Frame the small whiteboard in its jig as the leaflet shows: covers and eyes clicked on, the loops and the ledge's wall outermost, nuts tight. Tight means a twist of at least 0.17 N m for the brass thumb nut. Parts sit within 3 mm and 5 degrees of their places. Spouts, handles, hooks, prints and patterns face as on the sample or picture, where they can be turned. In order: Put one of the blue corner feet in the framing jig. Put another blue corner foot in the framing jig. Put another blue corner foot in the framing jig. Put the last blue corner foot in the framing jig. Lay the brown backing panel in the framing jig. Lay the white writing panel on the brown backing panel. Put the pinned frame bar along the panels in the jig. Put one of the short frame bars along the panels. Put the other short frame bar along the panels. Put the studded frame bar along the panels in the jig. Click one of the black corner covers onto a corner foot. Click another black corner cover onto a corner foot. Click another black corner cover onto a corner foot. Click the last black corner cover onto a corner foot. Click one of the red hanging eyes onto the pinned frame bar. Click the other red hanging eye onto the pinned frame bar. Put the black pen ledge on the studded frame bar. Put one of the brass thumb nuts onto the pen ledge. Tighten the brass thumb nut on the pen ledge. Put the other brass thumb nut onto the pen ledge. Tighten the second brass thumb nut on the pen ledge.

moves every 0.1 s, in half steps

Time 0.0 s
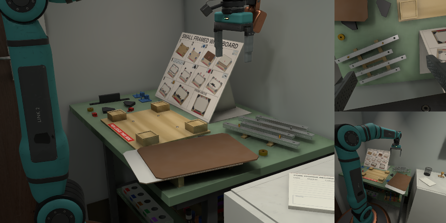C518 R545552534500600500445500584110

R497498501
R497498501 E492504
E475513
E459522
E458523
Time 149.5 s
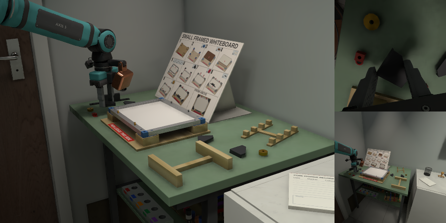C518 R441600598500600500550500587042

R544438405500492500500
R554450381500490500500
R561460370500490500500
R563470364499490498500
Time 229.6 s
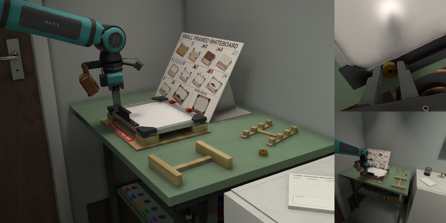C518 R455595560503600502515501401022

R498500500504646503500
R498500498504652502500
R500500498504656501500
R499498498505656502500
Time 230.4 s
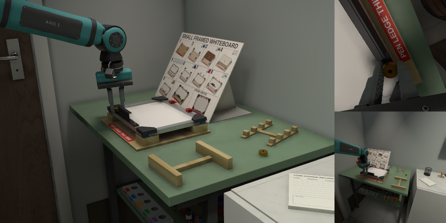C518 R455595560502600501401502488022

R498498498504654500500
R498498498504654502500
R498498499502654501500
R499498498504656503500
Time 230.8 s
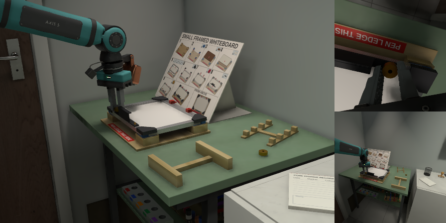C518 R455595560502600501417501556022

R499498498504656502500
R498498499503656502500
R498498499504654502500
R498498499503654503500
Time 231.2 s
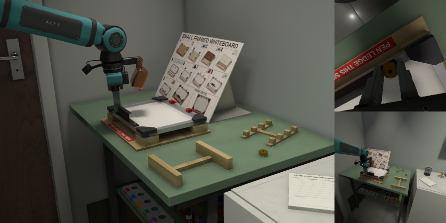C518 R455595560502600501495499600022

R498498500504654502500
R498498500504656501500
R498498501505656502500
R497498499504656502500
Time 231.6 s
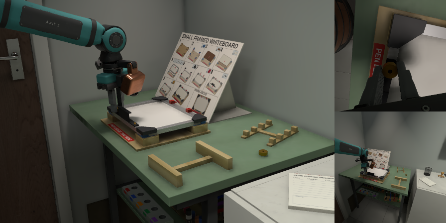C518 R455595560503600501569497572022

R499498499503654503500
R498498499503654502500
R498498499503654503500
R498498500504654503500
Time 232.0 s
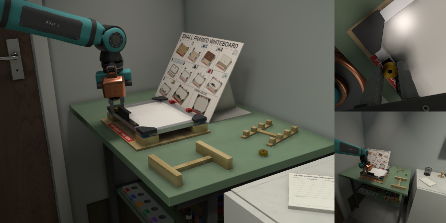C518 R455595560502600501600498499022

R500498500504648502500
R500498500502610502500
hold
hold
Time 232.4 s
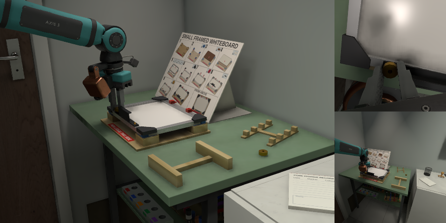C518 R455595560502600501579499439022

hold
R499498498502504499500
hold
hold
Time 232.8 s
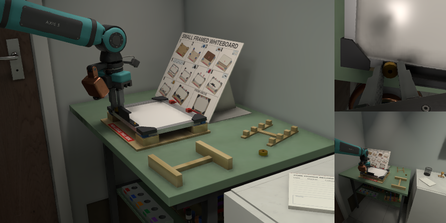C518 R455595560503600502577499436022

hold
R499498498500454500510
R499498498497408500505
R499498498496370498500
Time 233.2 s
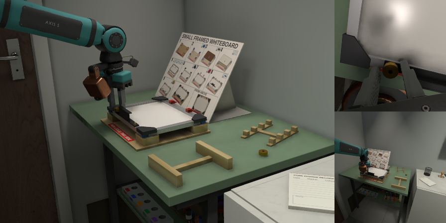C518 R455595560502600502586499449029

R497498499496354498500
R497498499497348497500
R498498500498344498500
R498498500496344498500
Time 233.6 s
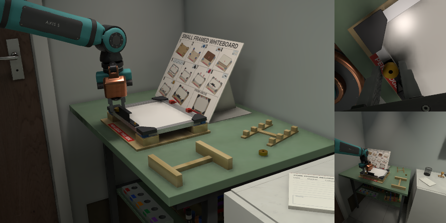C518 R455595560502600502597497525027

R498498500497344497500
R498498499497344496500
R498498499497344498500
R499498498496344498500
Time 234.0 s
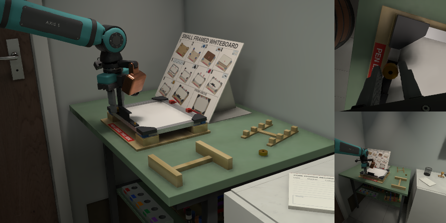C518 R455595560502600501548498588027

R499498498496344497500
R499496498497344497500
R500496498498344496500
R498496498496344498500
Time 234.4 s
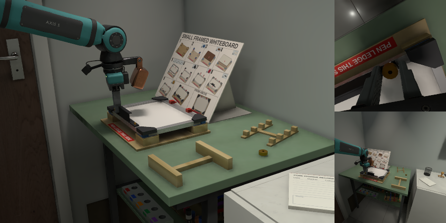C518 R455595560502600501468500595027

R498498499497344497500
R498498499497344498500
R499498499497344497500
R499498498496344498500
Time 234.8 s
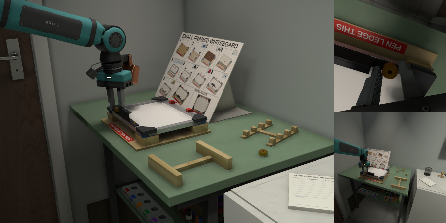C518 R455595560503600501409502540027

R499498498497344497500
R500498500496344499500
R498498500496346498500
R498498500496346499500
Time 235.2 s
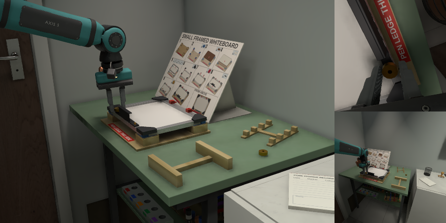C518 R455595560503600501408503460027

R498498499496344498500
R498498499497344498500
R499498499496344498500
R499498498496344498500
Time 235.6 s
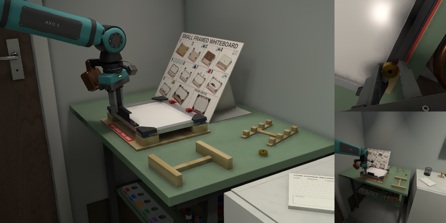C518 R455595560503600502466503406027

R499498498495352498500
R500498500498390498500
R498498500498434498500
hold
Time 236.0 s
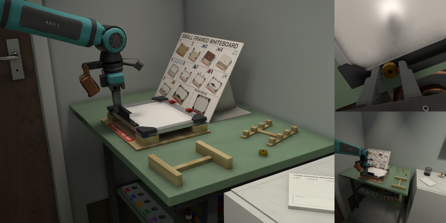C518 R455595560503600502531501405027

hold
hold
hold
R498498499502546501473
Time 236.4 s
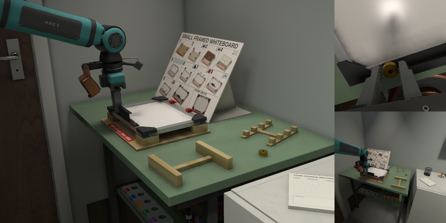C518 R455595560503600502535501406027

R498498499502592501500
R498498499503632503500
R500498498504648503500
R500498498504654502500
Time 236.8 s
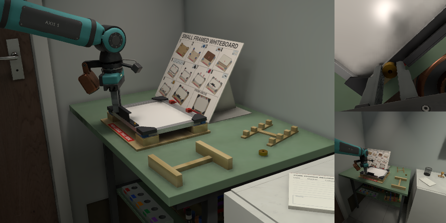C518 R455595560503600501481502402021

R500498498504650501500
R499498498503626501500
R499498498503596501500
R499498499503572500500
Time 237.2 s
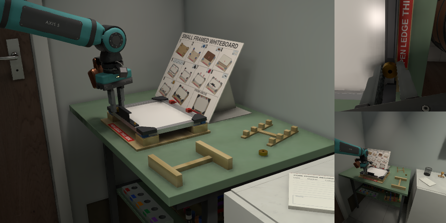C518 R455595560503600501422503438021

R498498499503558500500
R498498499502554501500
R498498499502556501500
R498498499502582501500
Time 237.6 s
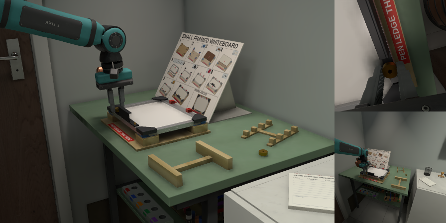C518 R455595560503600501406503465021

R498498499504612501500
R499498498504636501500
R498498498504648502500
R498498498504652502500
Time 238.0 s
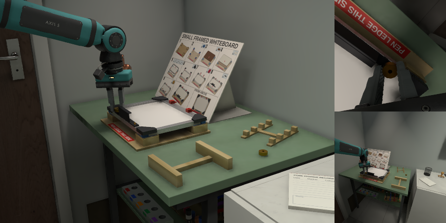C518 R455595560503600501404502527021

R499498498504656501500
R499498498505656502500
R499498498504656502500
R498498499503656503500
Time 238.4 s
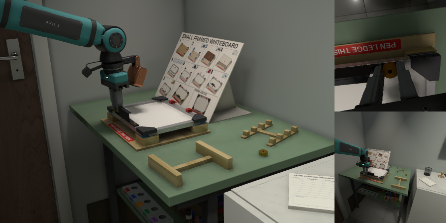C518 R455595560503600501454500589021

R498498499504656502500
R498498499503656503500
R498498500504656502500
R498498500504656501500
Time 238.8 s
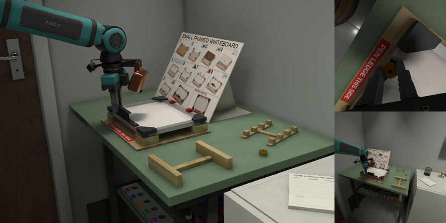C518 R455595560502600501534498594021

R498498501505656502500
R497498499504656502500
R499498499504656502500
R498498499503656502500
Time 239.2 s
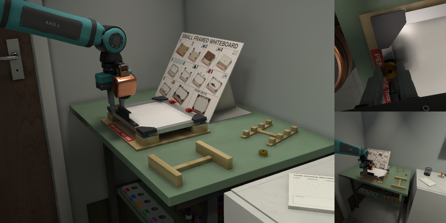C518 R455595560502600502592497539021

R498498499504656502500
R498498500504656503500
R500498500504648502500
R500498500502610502500
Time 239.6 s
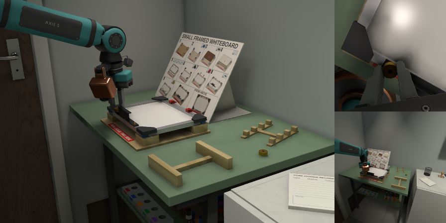C518 R455595560503600502591498460021

hold
R499498498501528502500
hold
hold
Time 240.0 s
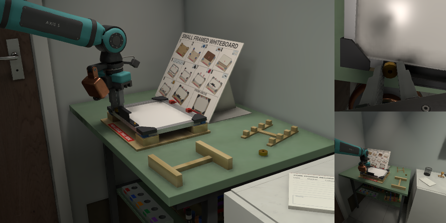C518 R455595560502600502577499436021

hold
R499498498499454498510
R499498498499408498506
R497498500498368497500
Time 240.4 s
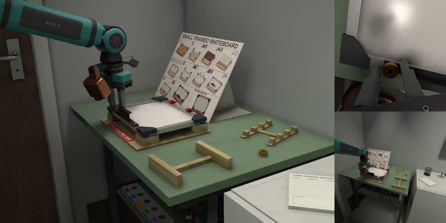C518 R455595560502600502586499449027

R497498499496352498500
R497498499497348497500
R498498498495346497500
R500498500496344498500
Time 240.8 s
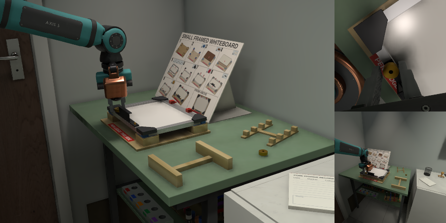C518 R455595560502600502597497525027

R498498500497344497500
R498498499496344498500
R498498499497344498500
R499498498497344497500
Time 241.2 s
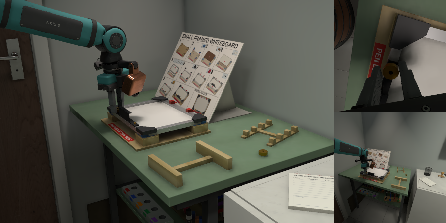C518 R455595560502600501547498588027

R499498498496344497500
R499498498497344497500
R498498498496344498500
R498498500496344498500
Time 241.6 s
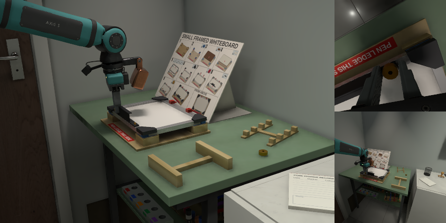C518 R455595560502600501467500595027

R498498499496344499500
R500496500497344498500
R499496499497344497500
R499498498496344498500
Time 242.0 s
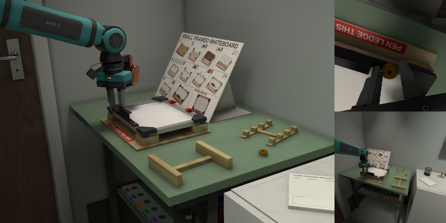C518 R455595560503600501409502540027

R499498498497344499500
R500498498496346499500
R500498500496346498500
R498498500496344497500
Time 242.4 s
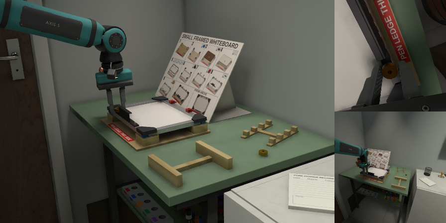C518 R455595560503600501408503461027

R498498499496344498500
R498498499497344498500
R499498499496344498500
R499498498496344498500
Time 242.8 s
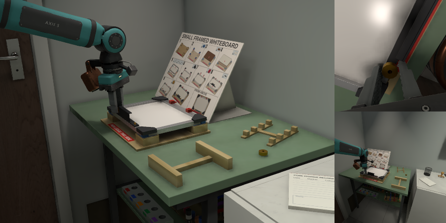C518 R455595560503600502467503406027

R497498499495352498500
R498498500498390498500
R498498500498434500500
hold
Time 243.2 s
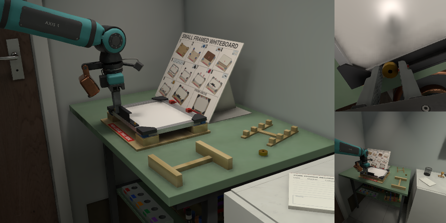C518 R455595560503600502531501405027

hold
hold
hold
R498498499500546500473
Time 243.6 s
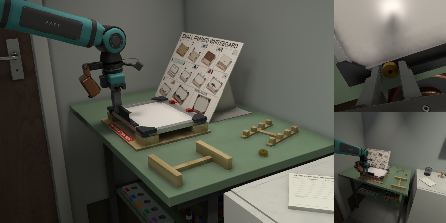C518 R455595560502600502535501406027

R498498499502592501500
R498498499504632501500
R500498498504648501500
R500498498504654502500
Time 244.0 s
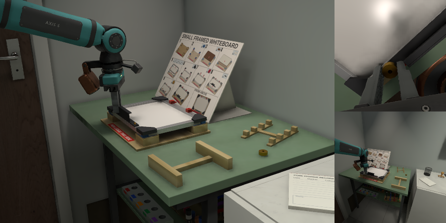C518 R455595560503600502481502402022

R500498498504656501500
R499498498503656503500
R499498498504656502500
R499498499503656503500
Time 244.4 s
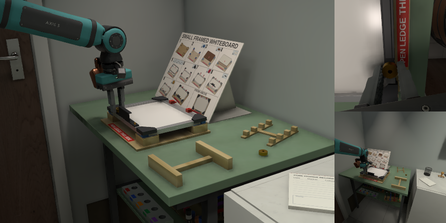C518 R455595560502600501415503447022

R498498499503656502500
R499498497504656501500
R498498498504656501500
R498498498504656502500
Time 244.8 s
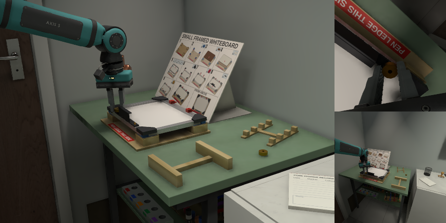C518 R455595560502600501404502526022

R498498499504656501500
R497498499504656503500
R499498498504656502500
R498498499503656503500
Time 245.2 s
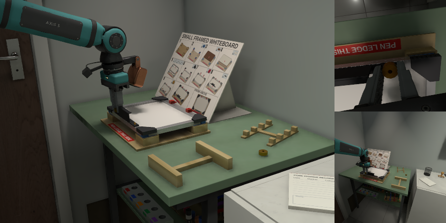C518 R455595560503600501454500589022

R498498499505656503500
R498498499505656504500
R498498500504656502500
R498498500505656503500
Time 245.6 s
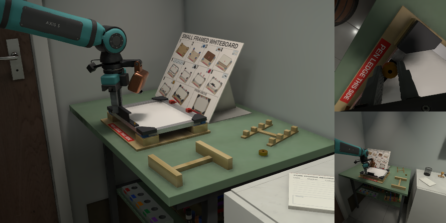C518 R455595560502600502534498594022

R498498501503656503500
R497498499504656502500
R499498499504656502500
R498498499503656502500
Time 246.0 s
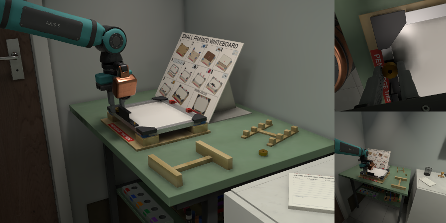C518 R455595560502600502592497539022

R498498499504656502500
R498498500504656503500
R498498500504648502500
R500498498502610502500
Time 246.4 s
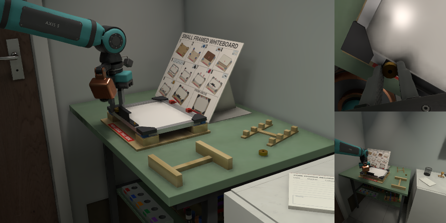C518 R455596560503600502591498460022

R499498498
R499498498501528502500
hold
hold
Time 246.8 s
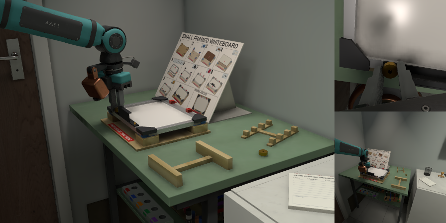C518 R455596560503600502577499436022

hold
R499498498499454498510
R499498498499408498505
R499498498498368497500
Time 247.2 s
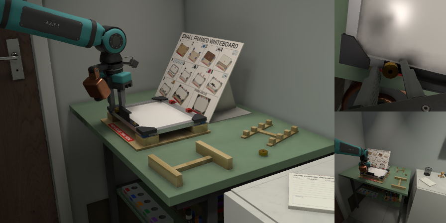C518 R455596560503600502586499449029

R497498499496352498500
R498498501497348497500
R498498500496346499500
R500498500496344498500
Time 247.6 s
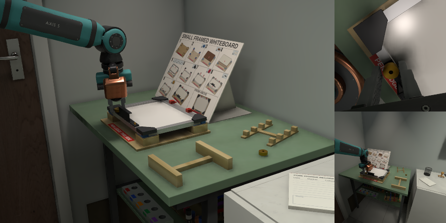C518 R455596560502600502597497525027

R499498498497344497500
R498498499497344496500
R498498499497344498500
R499498498497344497500
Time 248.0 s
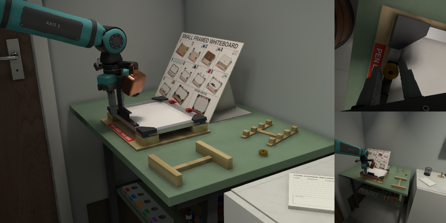C518 R455596560502600501547498588027

R499498498496344497500
R499498498497344497500
R498496498496344496500
R498498500496344498500
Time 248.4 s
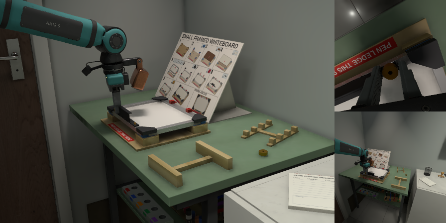C518 R455596560502600501468500595027

R498498499496344499500
R498498499497344498500
R499498499497344497500
R499498498496344498500
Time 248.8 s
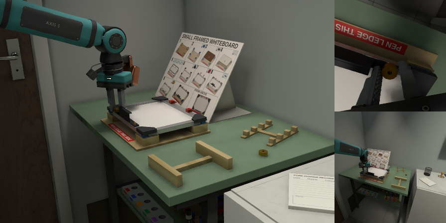C518 R455596560503600501413502550027

R499498498497344497500
R500498500496344499500
R500498500496346498500
R498496500496346499500
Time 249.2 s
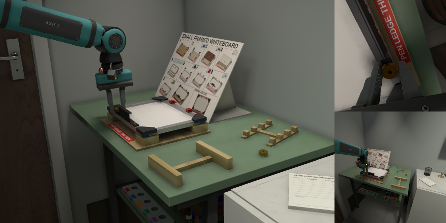C518 R455596560503600501408503460027

R498498499496344498500
R498498499497344498500
R499498499496344498500
R499498498496344498500
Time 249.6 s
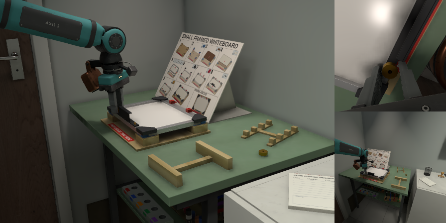C518 R455596560503600502467503406027

R499498498495352498500
R498498500498390498500
R498498500498434500500
hold
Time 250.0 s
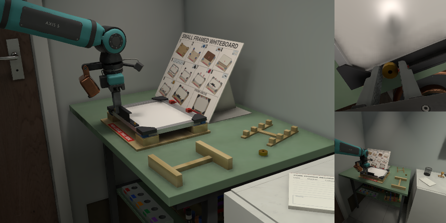C518 R455596560503600502531501405027

hold
hold
hold
R498498499500546500473
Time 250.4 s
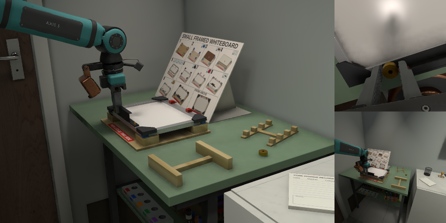C518 R455596560502600502535501406027

R498498499502592501500
R499498497504632501500
R498498498504648501500
R500498498504654502500
